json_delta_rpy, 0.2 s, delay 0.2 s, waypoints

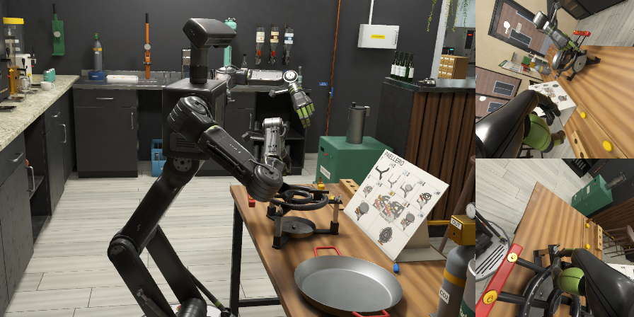R 318 5 168, 14 -30 -94, 9 95 -29, 0, tips 33 78 94, 28 110 121, 5 40 64, -10 38 58, -22 38 54. L 404 429 311, 42 -3 -90, -14 99 -10, 26, tips 16 -26 125, 24 -67 125, 6 -67 125, -10 -40 66, -21 -39 60. Base. Camera 409 -1615 734, -14 95 -28, 99 16 5

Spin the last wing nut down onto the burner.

{"right": {"position": {"x": -20.7, "y": 10.4, "z": -0.2}, "rotation": {"roll": -0.1, "pitch": -0.4, "yaw": 0.1}, "thumb": {"thumb_x": -0.1, "thumb_y": 0.1, "thumb_z": -0.1}, "index": {"index_x": 1.3, "index_y": -1.2, "index_z": 0.1}, "middle": {"middle_x": 0.0, "middle_y": -0.3, "middle_z": 0.7}, "ring": {"ring_x": -0.1, "ring_y": 0.0, "ring_z": -0.2}, "little": {"little_x": -0.2, "little_y": -0.7, "little_z": 0.7}}, "left": {"position": {"x": 0.6, "y": 0.9, "z": -0.6}, "rotation": {"roll": 0.1, "pitch": 0.4, "yaw": 0.0}, "grip": 0.28, "thumb": {"thumb_x": -0.3, "thumb_y": 0.5, "thumb_z": -0.4}, "index": {"index_x": -0.1, "index_y": -1.3, "index_z": -0.2}, "middle": {"middle_x": 0.1, "middle_y": -1.4, "middle_z": -0.3}, "ring": {"ring_x": -0.1, "ring_y": -0.9, "ring_z": -0.7}, "little": {"little_x": 0.3, "little_y": 0.1, "little_z": 0.1}}, "base": {"forward": 0.1, "left": 0.3, "turn_left": 0.0}}
